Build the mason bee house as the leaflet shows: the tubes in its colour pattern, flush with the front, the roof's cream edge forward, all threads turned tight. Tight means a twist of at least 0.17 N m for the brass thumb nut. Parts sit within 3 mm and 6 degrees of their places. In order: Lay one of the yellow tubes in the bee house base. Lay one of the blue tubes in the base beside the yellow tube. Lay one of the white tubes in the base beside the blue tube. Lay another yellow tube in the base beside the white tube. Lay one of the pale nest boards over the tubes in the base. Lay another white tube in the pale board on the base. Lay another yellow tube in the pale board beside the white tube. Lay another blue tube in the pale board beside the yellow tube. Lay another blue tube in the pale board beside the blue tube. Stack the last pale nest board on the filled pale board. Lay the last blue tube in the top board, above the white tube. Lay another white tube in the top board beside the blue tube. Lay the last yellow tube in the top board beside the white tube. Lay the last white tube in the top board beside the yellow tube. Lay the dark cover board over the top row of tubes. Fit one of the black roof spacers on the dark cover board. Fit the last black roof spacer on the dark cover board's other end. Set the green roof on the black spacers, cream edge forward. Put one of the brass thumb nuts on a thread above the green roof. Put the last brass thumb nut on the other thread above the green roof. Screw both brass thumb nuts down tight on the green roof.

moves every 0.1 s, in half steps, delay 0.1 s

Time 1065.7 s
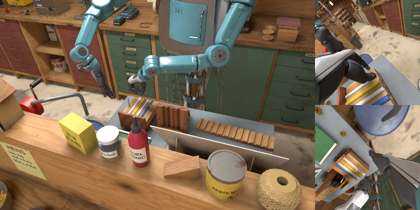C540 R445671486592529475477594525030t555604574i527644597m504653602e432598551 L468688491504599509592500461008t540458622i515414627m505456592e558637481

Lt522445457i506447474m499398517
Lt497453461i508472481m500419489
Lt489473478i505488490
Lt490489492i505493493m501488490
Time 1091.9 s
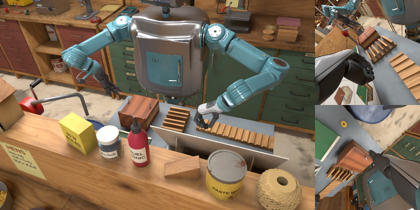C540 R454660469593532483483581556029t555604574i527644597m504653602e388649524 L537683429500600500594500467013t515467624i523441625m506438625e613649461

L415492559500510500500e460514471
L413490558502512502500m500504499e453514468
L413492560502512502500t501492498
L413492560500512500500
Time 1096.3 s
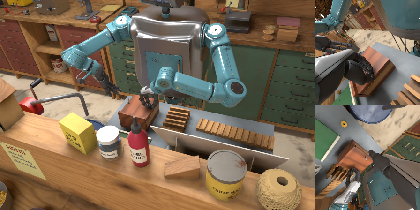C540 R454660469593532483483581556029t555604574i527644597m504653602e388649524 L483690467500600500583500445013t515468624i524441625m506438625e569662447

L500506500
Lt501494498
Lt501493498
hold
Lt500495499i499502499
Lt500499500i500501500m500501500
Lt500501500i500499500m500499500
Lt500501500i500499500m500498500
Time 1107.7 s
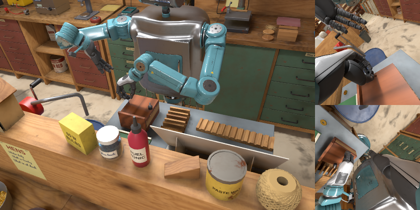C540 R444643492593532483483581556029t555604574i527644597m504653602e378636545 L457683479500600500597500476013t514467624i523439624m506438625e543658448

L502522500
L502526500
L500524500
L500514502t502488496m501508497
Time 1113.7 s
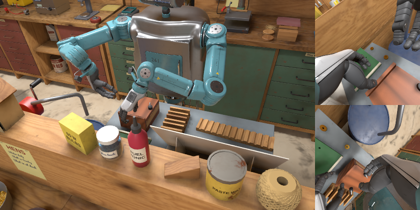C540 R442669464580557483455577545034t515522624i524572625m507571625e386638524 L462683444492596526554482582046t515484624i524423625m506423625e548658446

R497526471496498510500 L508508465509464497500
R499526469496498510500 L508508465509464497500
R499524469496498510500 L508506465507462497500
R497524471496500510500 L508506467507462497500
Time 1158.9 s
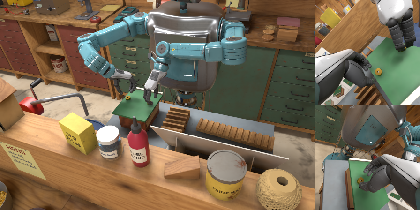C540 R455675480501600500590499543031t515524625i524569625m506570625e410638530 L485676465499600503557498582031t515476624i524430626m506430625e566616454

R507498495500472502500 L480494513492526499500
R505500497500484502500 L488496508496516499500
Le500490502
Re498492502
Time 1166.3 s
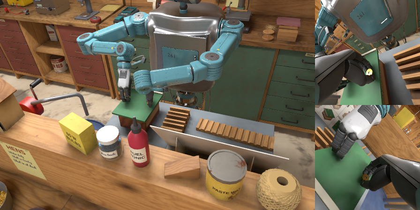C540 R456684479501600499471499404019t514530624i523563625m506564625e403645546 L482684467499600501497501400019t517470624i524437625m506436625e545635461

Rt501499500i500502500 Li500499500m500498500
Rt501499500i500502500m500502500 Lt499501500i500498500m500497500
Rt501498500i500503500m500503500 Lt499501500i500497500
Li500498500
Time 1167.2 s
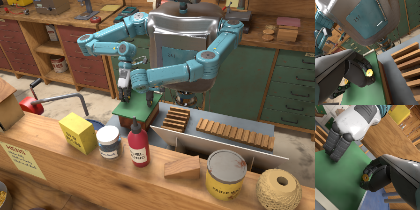C540 R456684479500600500476500403026t514526624i524568626m506567625e402644548 L482684467500600499502499400025t516473624i524434625m506433625e548634459

R500500500498400500500t501499500m500501500 L502502500500400500500t500501500m500499500
R498498500498402500500 L502500500500400502500e597484466
R498498500498404498500 L500498500502402502500i500499500
R498498498498406498500 L500498500502406502500e565448487
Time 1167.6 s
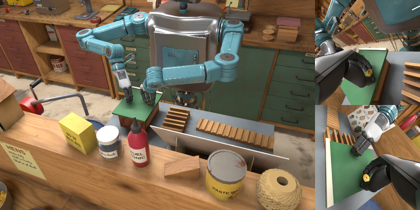C540 R456684479499600500546501411027t515526624i524568626m506568625e399642556 L482684467501600498567498426026t516474624i524433625m506432625e568631451

R498498498498412500500 L500500500500412502500t499501501
R500498500500422500500 L500500500500422502500e526424504
R500500500500430500500 L502500502502432502500
R500500498500434500500 L502500502502434500500e496448511
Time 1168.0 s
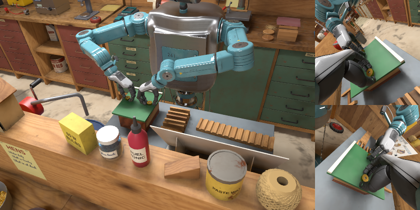C540 R456684479500600500589500454028t515525624i524568626m506568625e401643549 L482684467501600499598499479028t515475624i524432625m506432625e574616452

R500502500500432500500 L502500502502432500500e497488504
R500500500500428502500 L500500500500426500500e493530495
R500500500500422502500 L498498498500420502500e487550492
R500502498500410502500e537490425 L498498498500408502500
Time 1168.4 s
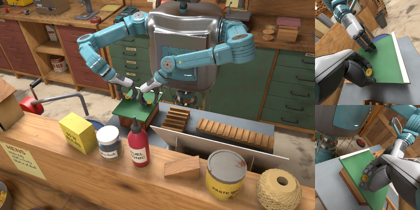C540 R456684479500600500600500505028t515525624i524568626m506568625e406645537 L483685467501600500595499530028t515475625i524432625m506432625e572619452

R500500498500404502500t500503500i500496500m500498500 L498498500498404502500t500496500i500501501m500502501
R500500500500438502500t500505500i500495500m500496500 L498498502498436502500t500494500i500503501m500504501
Li500504500m500505500
Rt500501500i500499500m500499501 Lt500497499i500502499m500502499
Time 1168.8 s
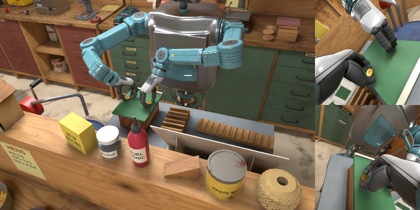C540 R456684479501600500584500554023t515527625i524564626m506566625e412643527 L482684467500600500567501574023t515472625i524434626m506435626e564620453

R500500500500508500500t500504499i500498499m500500499 L500500500500508498500t501494498i499502499m500502498
R500502500500546500500t500508498i499496499m500498499e476496534 L500502500500546498500t501492497i499503499m500502498
R500502502500584500500t501512497i499494498m500496498 L500500500500584500500t501489497i499504499m500504498
R502500502500592500500m500497499 L502500500500594500500i500504499e557494489
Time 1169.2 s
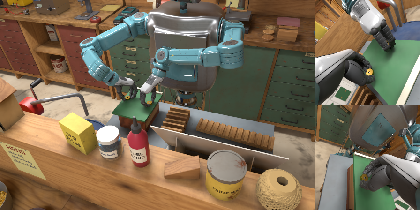C540 R455684479500600500594501534020t514529624i524563625m506564624e408643534 L482684467501600500582499558019t516470624i523435625m506436624e570620452

R502500500500586498500t503512497i499494498m500497499 L500500500500588500500i500505499m500504499
R500498500500580498500 L500498500502580500500
R500498500500576498500e475486563 L500498500502576500500t499491498
R502498500498574498500 L500500500500574500500
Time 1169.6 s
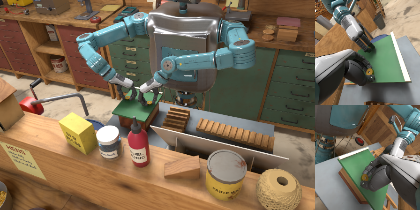C540 R455684479499600500596501472018t514529624i524562625m506563624e401642548 L483684467501600500600499498018t516469624i524436625m506436625e575621451

R502498502498576500500 L500500500500576500500e488538498
R502500502500582500500 L500500500500584500500t500489497i499505499m500505499
R502500500500588498500 L500500500500592500500
R502500500500594498500e498516514 L500500502500596500500
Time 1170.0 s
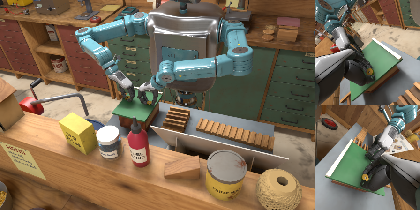C540 R455684479499600500564501423018t513530624i524562625m506563624e399639556 L482684467501600499582499443018t515469624i524436625m506436625e569631451

R502500500500598500500e509536485 L500500502500600500500
R502500500500604500500t505511497m500497499 L500500502500604500500t500491498
R502500500500608500500t505510498 L502500502500608500500t500492498i499504499m500504499e390498548
R502498500498582500500t502505499i500497499m500498499 L502500502498582500500t500496499i500502499m500502499
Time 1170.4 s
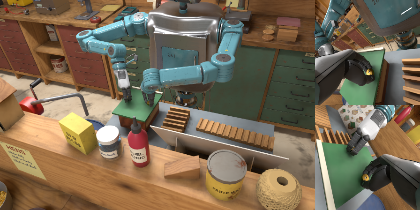C540 R455684479500600500496500400018t514530624i524562625m506563624e402645549 L482684467499600501522501402018t515470624i524436625m506437625e550635458

R502498500498538502500t499500500i500499500m500501500 Lt500499500i500499500m500499500
Rt499499500i500501500 Lt499500500i500498500m500498500
Rt500498500i500502500m500502500 L502500500498500498500t500501499i500498500m500497500
R498500500502470500500t501498500i500502500m500502500 L500500500498472498500t500501499i500497500m500497500
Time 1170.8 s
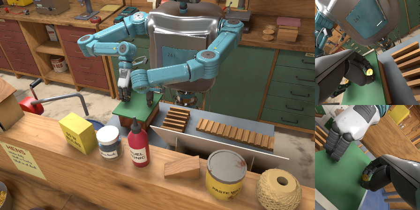C540 R456684479500600499470499405021t513528624i524564625m506565624e403646545 L482684467499600500496500400021t515471625i524435625m506435625e545634461

R498500500502426500500i500502500m500502500 L500500498498428500500t500502499i500497500m500497500
R500500500500404500500m500501500 L502500498498402500500e601496452
R500500500500400500500t501499500i500502500 L502500498500398500500
R498500500498402500500i500502500e492480523 L500500500502402502500e590476473
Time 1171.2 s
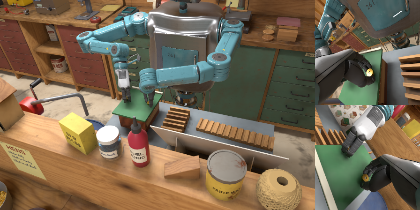C540 R456684479500600501522501402024t513527624i524566625m506567624e400644555 L483684467501600499547498411026t515473624i524432625m506432625e562633453

R496498497498406500500t501499500m500501501 L500498500502406502500t500501501
R498498500500410500500t501499500 L500498500500408502500e554436493
R500500500500418498500i500501500 L500500500500416502500
R498500498500426498500 L500500500500426502500
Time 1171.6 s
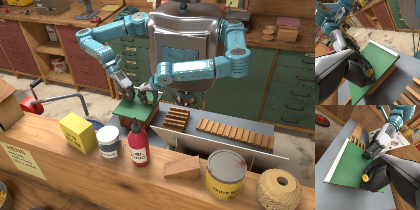C540 R456684479500600500579500438027t515526624i524567625m506568625e400642552 L482684467501600499592499461028t515475624i524432625m506432625e574621451

R498502500500430500500 L502500500502432502500
R500500500500430502500 L502500502502432500500e495470507
R500500500500428502500 L502500502500428500500e494518497
R500500498500424500500 L498500500500424502500e489550492
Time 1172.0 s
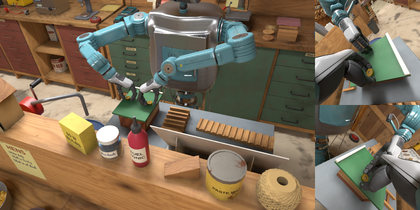C540 R456684479500600500599500486027t515526624i524568625m506568625e404644542 L483684468501600500599499512028t515475625i524432625m506432625e573616452

R500500498500414500500e534496429 L496498497500412502500e468544499
R500500500500402502500t500501500i500499500m500499500e544486422 L498498498500400502500t500498500i500501500m500501500
R500500500500426502500t500505500i500496500m500495500 L498498500498424502500t500495500i500504500m500505500
R500500500500468502500 Lt500495500
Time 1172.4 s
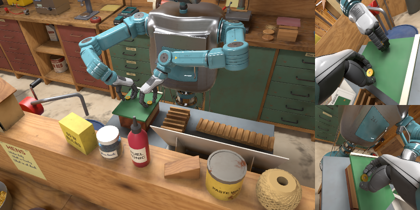C540 R456684479501600500587499549027t515526624i524568625m506567625e412643528 L482684467500600500572500569026t515474625i524432625m506433625e565621453

Ri500496500 Lt500499500i500505500
Ri499500500m500500499 Lt501496499i499500500m500500499
Rt501507498i499498499m500498498 Lt501492497i499501499m500501498
Rt501511497i499497499m500496498 Lt501489497i499501499m500502499
Li500502499
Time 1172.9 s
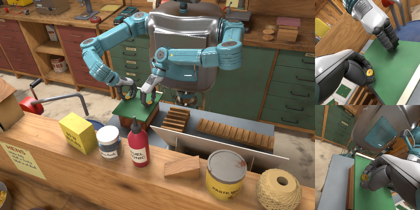C540 R455684479500600500584500555019t515530624i523564625m506563624e412643527 L482684467500600499567500574019t515470624i523436625m506436625e564621453

Rt501511497i500495499m500495499 Lt501490497i500503499m500503499
R502500500500502500500
R502500500500532500500 L500500498500532500500t501489497i500504499m500504498
R500500500500576500500 L500500498500576498500m500504499
R500500500500594498500e455498575 L500498500502594500500
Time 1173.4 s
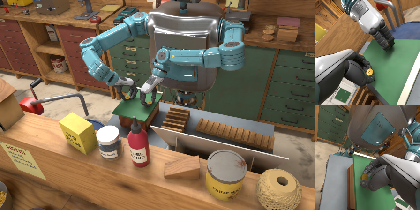C540 R456684479499600500595501531018t514530624i524563625m506563625e409644533 L483684467501600499584500554018t516470624i524436625m506437624e569622452

R500500500500588498500 L500500500502590500500e541486495
R500500500500582498500 L500500500500582500500
R500500502498578498500 L498498500500576500500
R500500500498574500500 L498500500502574500500
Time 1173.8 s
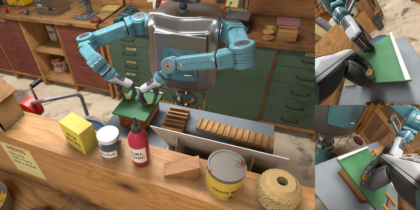C540 R455684479500600500595500469018t514530624i524563625m506563625e402642547 L483684467501600499600499496018t516470624i524436625m507437624e575621451

R502500500500574500500 L500500498502576500500e492538497
R502500500500580498500 L500500500500582500500
R500500500500586498500 L500498500500588500500
R502500500500592498500t503510498i499497499 L500498500500594500500
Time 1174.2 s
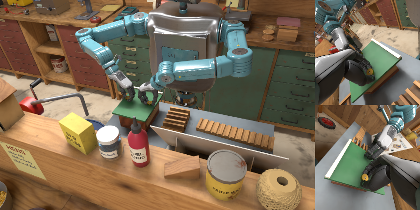C540 R455684479500600500562500421018t514530624i524563625m506563625e399640556 L482684467501600499580499440018t516469624i524436625m507437625e571631451

R502500500500598500500e505530495 L500500502500598500500e419526521
R502500500500602500500 L500500502500602500500t499491498i499505499
R502500500500608498500 L500500502500608500500
R500500498500594500500t502506498i500498499m500498499 L502498502500594500500t499494499i499503500m500503499e405494547
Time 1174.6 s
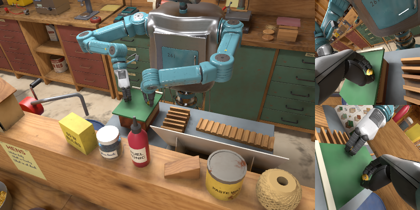C540 R456684479500600500492500400018t514530624i524563625m506563625e401646550 L482684467499600500518500402018t516470624i524436625m507437625e551635457

R500500498500552500500t500501500i500499500m500499500 L502498500498550498500t500499500i500500499m500501500
Rt500499500i500501500m500501500 L502500500t500500499i500498500m500499500
Rt500499500i500502500m500502500 Lt501501499i500498500m500498500
R500500500502482500500t501499500i500503500m500503500 L500500500498484500500t500501499i500497500m500497500
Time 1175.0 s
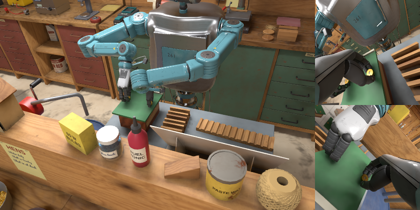C540 R456684479501600499470500405021t513528624i524564625m506564625e404647545 L482684467500600500496500400022t516472624i524435625m506436625e545634461

R500502500502440500500t501498500i500503500m500503500 L500500498498442500500i500499500
R500502502500408502500i500502500 L500500498498408500500e597500456
R500500502498398500500 L502500498500398502500m500499500
R498498500498402500500m500501500e489478531 L502500500502400502500t500501500i500499500m500499500e594482469
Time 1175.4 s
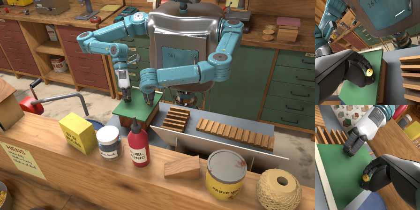C540 R456684479500600500526501403026t514526624i524567625m506567625e400644555 L482684467501600499549498413024t516472624i524434625m506434625e561634454

R498498498498406500500t501499500i500501501m500501500 L500500500502404502500m500498500
R498498498500408498500 L500498500500406502500t499502501e559440490
R500500498500414498500 L500498500500414502500i500499501
R498500500500424500500 L500500500502424502500
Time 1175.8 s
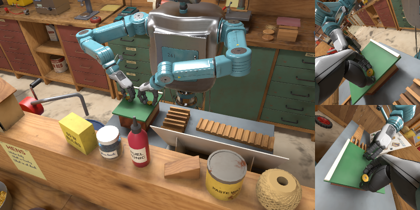C540 R456684479500600500580500441027t515525624i524568626m506568625e400643553 L482684467501600499593499464027t515474624i524433625m506432625e574623451

R500500500500430500500 L500500500502430502500
R500500500500430500500 L502500500502432500500e494458509
R500500500500428500500 L502500502500430500500e498500500
R500500500500426502500 L500500500500426500500e493542493
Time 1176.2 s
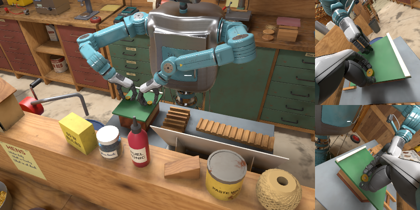C540 R456684479501600500599499489028t515525624i524568626m506568625e404645543 L483684467501600500599499514028t515474624i524432626m506432625e574615452

R500502498500418502500e532494432 L498498498500416502500e474552496
R500500498500404502500 L498498498500402502500
R500500500500416502500t500506500i500495500m500495500e540488434 L498500500498414502500t500495500i500505500m500504500
R500500500500456502500 L498500502498454500500
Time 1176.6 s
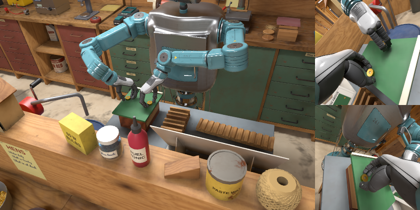C540 R456684479501600500587500550026t515526624i524567626m506567625e412644528 L482684467500600500571500570026t515474625i524433626m506432625e565622453

Rt500502500i500498500m500499500 L500500502t500495500m500504501
Rt501505499i500497499m500499499 Lt501497499i500501499m500499500
R500502500500522500500t501510497i499496498m500497498 L500500500500522500500t501494498i499503499m500501499
R500502500500564500500t501512496i499494498m500496498 L500500500500564500500t502490497i499505498m500502498
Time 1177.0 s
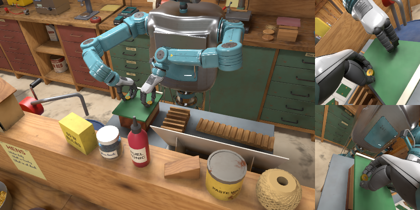C540 R456684479500600500587500550019t515529624i524563625m506564624e412643528 L482684467500600500571500570021t515471624i524436625m506435625e565622453

R500500500500590500500t501511497 L500500500500592500500t501489497m500503498e563500486
R500498500500590498500t502511497m500496499 L500500498500592500500e546488494
R500498500500584498500 L500500498502584500500t500490497i499506498m500503499
R500498500500580498500e473488564 L500500498502580500500
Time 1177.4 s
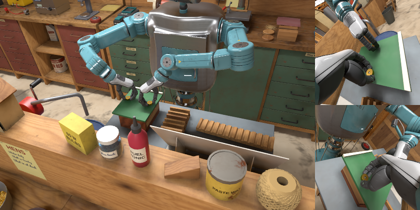C540 R455684479500600500599501487018t514530624i524563625m507563624e404644543 L483684467501600499599499514018t516470624i524437625m507436624e575621451

R500500500498576498500i499494499 L500498498500578500500i499506499
R500500500498576500500 L498498498500576500500t499490498e492552497
R500500500500582500500 L498498500502582500500e482584499
R502500500500590498500 L498500498502590500500
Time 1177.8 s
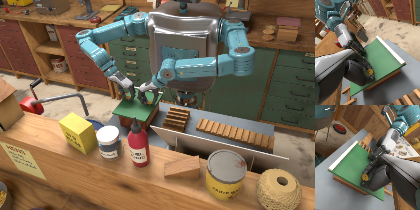C540 R455684479499600500576500435018t514530624i524563626m507563624e400641554 L483684467501600499590499457018t515470624i524437626m507436624e574631451

R502500500500594498500 L498500498502596500500
R502500500500598498500t503510498i499496498m499497499e505522497 L498500500500600500500
R500500500500602498500t504509498 L500500500500604500500t499492497
R500500500500606500500m500497499 L500500500500608500500t499493498i499506498
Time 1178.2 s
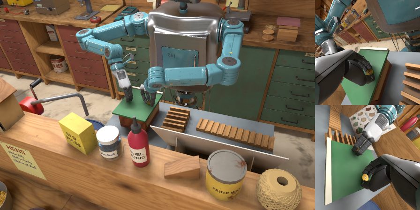C540 R456684479500600500514500401018t514530624i524563625m506563625e400644554 L483684467500600499539499408018t515469624i524436626m507436624e558638455

R500500498500596500500t502506499i500497500m500498500 L500500502502596498500t499495499i500504499m500502500e399476548
R500498498500556500500t500501500i500499500m500499500 L500498502500556498500t500499500i500501500m500501500
Rt499499500i500501500m500501500 Lt501500500i500499500m500499500
Rt500499500m500502500 L500500500t501501500i500498500m500498500
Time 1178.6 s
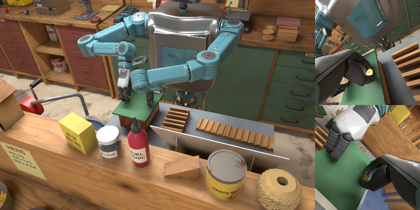C540 R456684479501600499470499405020t514528625i524563625m506563625e403647545 L482684467500600500495500400020t515471625i524436626m507436625e545635461

Rt500498500i500502500m500503500 Lt500501500i500497500m500497500
R500502500i500503500m500503500 Lt500502500i500497500m500497500
Rt500498499 Li500497500
Lm500501500
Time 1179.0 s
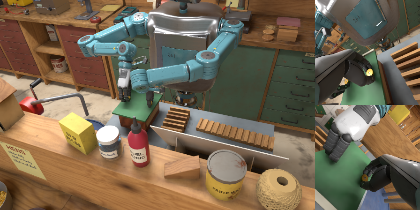C540 R456684479500600499470500405025t513526624i524566625m506566625e403647545 L482684467500600499495499400025t515473625i524433626m507432625e544635461

Ri500502500 Lt500502500m500501500
R500500502500488500500t501500500m500501500 L500500500500486500500m500500501
R500500502500446500500 L500500500500444500500t500501500
R500500500502410500500 L500500500500410500500e595502455
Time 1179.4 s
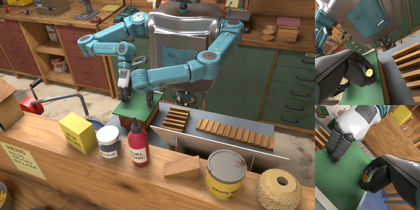C540 R456684479500600500487500401027t514526624i524568625m506567625e402646549 L482684467501600499513499401027t515474624i524432626m507433625e550636458

R500500500500400500500 L500498500500400502500
R500498498498402498500t501500500e488478533 L500498500502400502500
R498498498498404498500 L500500500502404502500e583474478
R496498497498406500500 L500500500500406502500e565448487
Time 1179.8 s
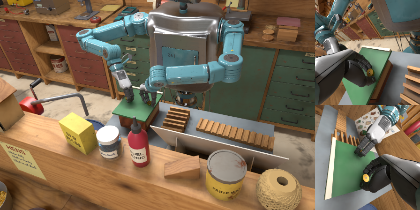C540 R456684479500600501556501417027t515526624i524568625m506568625e399642556 L482684467501600499576498435027t515474624i524432626m507432626e569632451

R500498498498412500500 L500500500500412502500e545432496
R500498500498422500500 L500498500502420502500
R500500500500426500500 L502498500502426502500
R500502500500426500500 L502500502502428500500e501472504
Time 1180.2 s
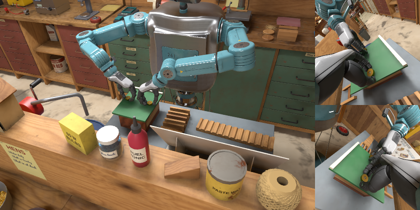C540 R456684479500600500593500464027t515526624i524568625m506568625e402644548 L483684467501600499599499489027t515474624i524432626m507432626e575618451

R500500498500422500500 L499502504502424500500e494524497
R500500498500420502500 L498500500500418502500e482538497
R500500500500410502500e535494425 L498498498498408502500
R500500500500400502500 L498498500500398502500t500498500i500502500m500502500
